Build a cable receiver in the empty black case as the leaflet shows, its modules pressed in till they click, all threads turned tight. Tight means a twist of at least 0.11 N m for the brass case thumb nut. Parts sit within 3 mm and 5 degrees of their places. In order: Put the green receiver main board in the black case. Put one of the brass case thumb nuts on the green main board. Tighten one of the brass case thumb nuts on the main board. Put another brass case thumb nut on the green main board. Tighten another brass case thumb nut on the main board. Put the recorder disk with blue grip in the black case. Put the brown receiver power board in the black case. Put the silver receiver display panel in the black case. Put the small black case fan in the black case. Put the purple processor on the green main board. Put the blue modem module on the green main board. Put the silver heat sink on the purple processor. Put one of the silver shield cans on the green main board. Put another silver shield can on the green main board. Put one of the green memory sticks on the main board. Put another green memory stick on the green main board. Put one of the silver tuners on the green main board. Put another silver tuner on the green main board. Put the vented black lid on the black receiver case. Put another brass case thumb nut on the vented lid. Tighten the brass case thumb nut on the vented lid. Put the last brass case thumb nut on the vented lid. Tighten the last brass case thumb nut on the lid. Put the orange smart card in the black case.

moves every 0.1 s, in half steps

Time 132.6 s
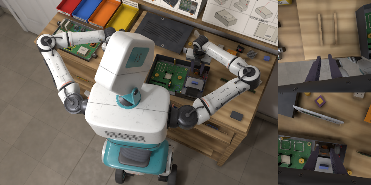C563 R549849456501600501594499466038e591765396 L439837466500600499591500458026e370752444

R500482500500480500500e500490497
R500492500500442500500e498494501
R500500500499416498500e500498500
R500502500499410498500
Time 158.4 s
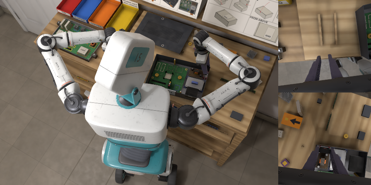C563 R561841452520598492466500406039e591766396 L439837466500600500591500458026e370752444

R500522500
R502508499
hold
hold
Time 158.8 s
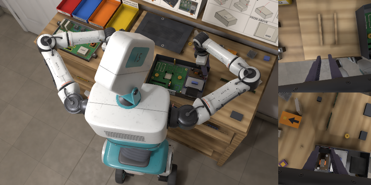C563 R562843452520598493466500406039e591767396 L439837466500600499591500458026e370752444

R499510498500502500500
R499522498
R500526500
R500526500
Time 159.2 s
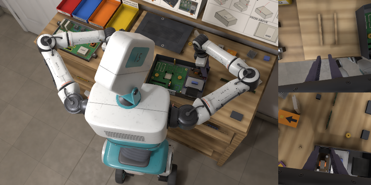C563 R561847452520598492465500406039e591768396 L439837466500600499591500458026e370752444

R500526500
R500524500
R500514500
hold
hold
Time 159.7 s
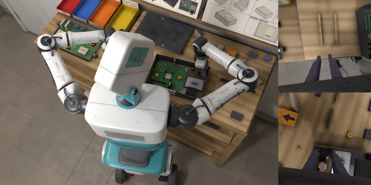C563 R561851452520598492465500406039e591770397 L439837466500600500591500458026e370752444

R500502500500500500510
R500502500500500500507
hold
R500502500
R501498502
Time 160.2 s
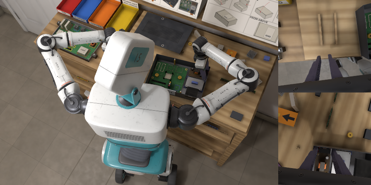C563 R561851452520598492466500406049e591770397 L439837466500600499591500458026e370752444

R500488500
R500478500
R500472500
R494472492
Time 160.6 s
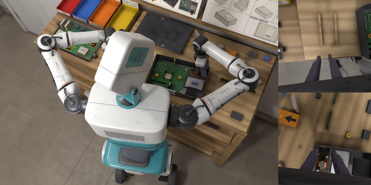C563 R561847452520598492465500406046e591769396 L439837466500600499591500458026e370752444

R488472479
R479468474499496498494
R468464479498488494500
R468470510497480490500
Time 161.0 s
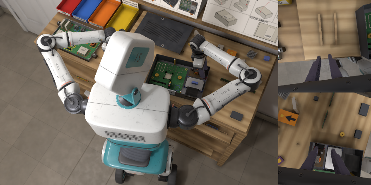C563 R557840447522597493470500405046e591766395 L439837466500600499591500458026e370752444

R478484555496474488500e459480559
R488494583496470488500
R491494590499468488500
R490496586501466487500
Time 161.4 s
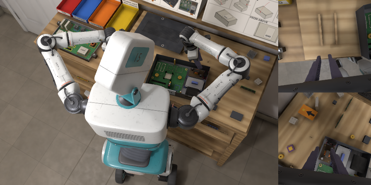C563 R553837462532595496491499400040e581763409 L439837466500600499591500458026e370752444

R490502576502466486500
R491512556502468486500
R489522530502468486500
R491530511505466487500
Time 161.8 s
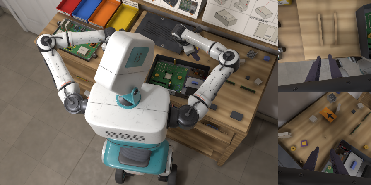C563 R551839475542591506516499401040e573764417 L439837466500600499591500458026e370752444

R493534505505466487500
R500536524505470489500
R507536559503474490500
R515532583504480492500e469514525
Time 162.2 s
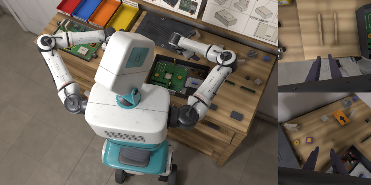C563 R551847481547586519539499408040e571767419 L439837466500600500591500458026e370752444

R517526593504484495500
R517518582502488496500
R513512560503492498500
R507506537
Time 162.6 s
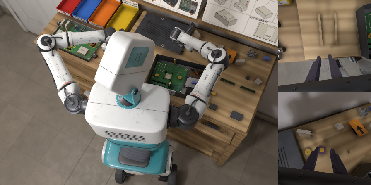C563 R554852499548584525547499412040e563771424 L439837466500600500591500458026e370752444

R503502515
hold
hold
R504508502
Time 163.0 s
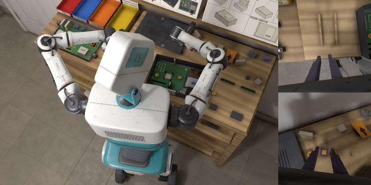C563 R554852500548584526548500412040e562771424 L439837466500600499591500458026e370752444

R507516503502498499500
R508518501
R507516503
R504510502
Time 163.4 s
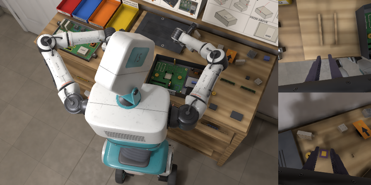C563 R556856501548584527548500412040e563773424 L439837466500600499591500458026e370752444

hold
hold
R499500498500500500460
hold
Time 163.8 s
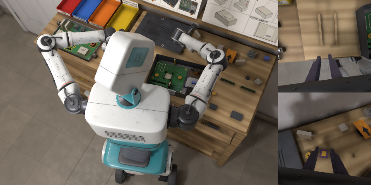C563 R556856501548584527548500413040e563774424 L439837466500600499591500458026e370752444

hold
hold
hold
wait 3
R496492498500498500500
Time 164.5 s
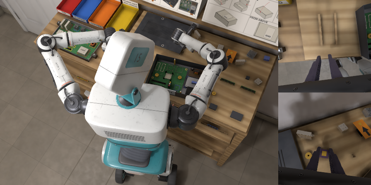C563 R556856501548584527549500413029e563774424 L439837466500600499591500458026e370752444

R489480491500496500500
R474468474500488500500
R456462455500480500500
R445456444500476500500
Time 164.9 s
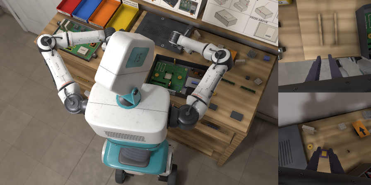C563 R548848494545583533559501419029e567769421 L439837466500600499591500458026e370752444

R440456440498474501500
R439456438497472500500e519464482
R439458438497472500500e511462485
R436468435497472500500
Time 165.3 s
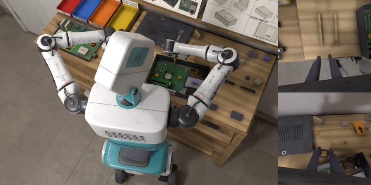C563 R535839480537583541575500433029e572761417 L439837466500600499591500458026e370752444

R434486432497472500500
R431502431498470501500
R431518434498470501500
R433528434500470500500
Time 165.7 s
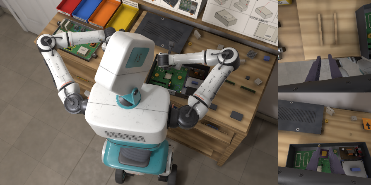C563 R519840465526583548588500452029e572760416 L439837466500600499591500458026e370752444

R435532436500472500500e480510520
R448530448498478501500e478510518
R468530469497486500500e482514516
R484524484498492501500
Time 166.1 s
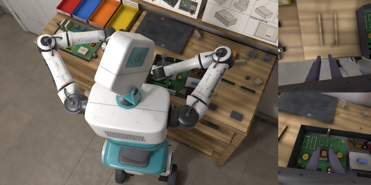C563 R510847455519584551594500466029e567763420 L439837466500600499591500458026e370752444

hold
R500502500500500500500
hold
R500500500
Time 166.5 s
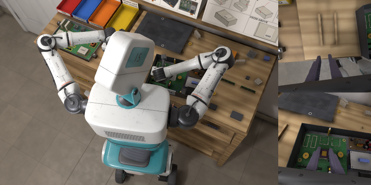C563 R510847455518584552594500466029e567764421 L439837466500600499591500458026e370752444

R500506500
R498518501
R500524503
R501520502
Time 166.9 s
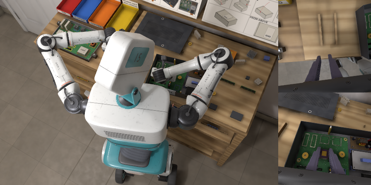C563 R509851455519584551594500466029e567766421 L439837466500600499591500458026e370752444

R502516499
R500516497
R500524497
R501532494
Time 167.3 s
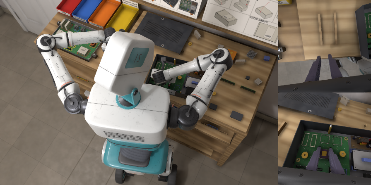C563 R509852455519582553594500466029e566768422 L439837466500600500591500458026e370752444

R501536494
R503544493
R503546493
hold
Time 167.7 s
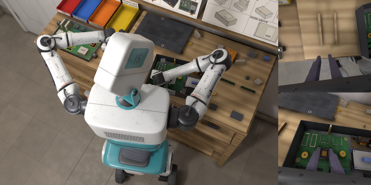C563 R509852455520581555594500466029e566769422 L439837466500600500591500458026e370752444

R503546493490500503500
hold
hold
R502528496e502500499
R500510500
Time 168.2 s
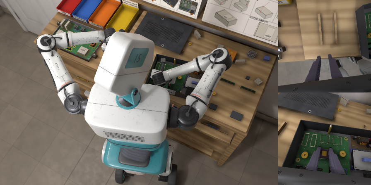C563 R509852455519582554594500466029e565768422 L439837466500600500591500458026e370752444

R500502500
R500498500
R500496500
hold
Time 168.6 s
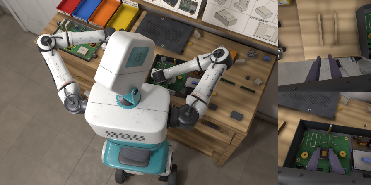C563 R509853455519584551594500466029e566767422 L439837466500600499591500458026e370752444

hold
R500498500500500500510
hold
hold
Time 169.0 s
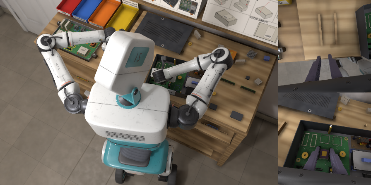C563 R509852455519584552594500466039e566767422 L439837466500600499591500458026e370752444

hold
R500490500
R500474500
R500450500
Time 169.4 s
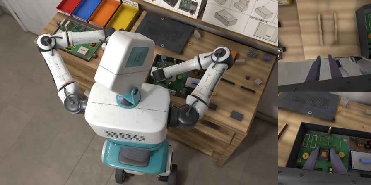C563 R509848455519584552594500466039e567765421 L439837466500600499591500458026e370752444

R500430500e510452486
R500428500
R500446500
R500468500
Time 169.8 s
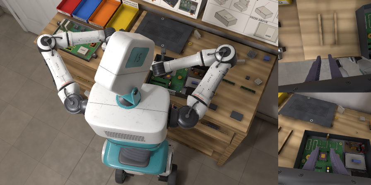C563 R509834455519584552594500466039e569756418 L439837466500600499591500458026e370752444

R500488500
R500498500
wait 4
R501502502
hold
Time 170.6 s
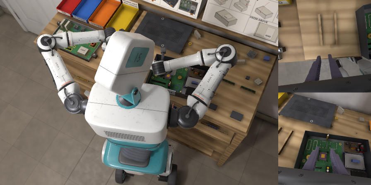C563 R509833455519584552594500466039e569756418 L439837466500600499591500458026e370752444

hold
hold
B500500504
B500500516
B500500532
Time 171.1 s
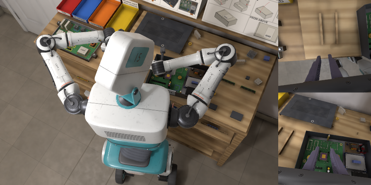C563 R508833456518584552595500468039e568756420 L437837466500600499592500460026e368752442

R497500499 L497500499 B500500547
R496500500 B500500558
L497500499 B500500564
B500500565
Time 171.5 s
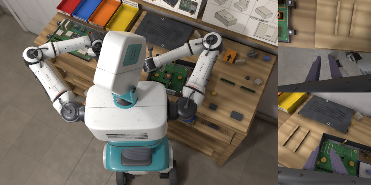C563 R489833463509584554599500484039e555756437 L418837460500600499597500476026e354752424

B500500560
B500500551
B500500538
L502500501 B500500522
